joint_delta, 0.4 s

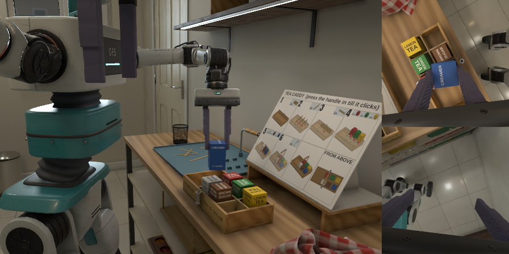R joints 165 74 -125 117 125 -115 45, 288 -359 417, 0 0 -100, 0 -100 0, 128. L joints 94 32 -94 106 95 -73 -7, 436 47 193, 4 -24 -97, -99 -16 0, 46. Torso joints 398. Base. Camera 454 -798 432, -11 97 -21, 99 11 1

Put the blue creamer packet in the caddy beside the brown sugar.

L497333482355462522679498 B500500500
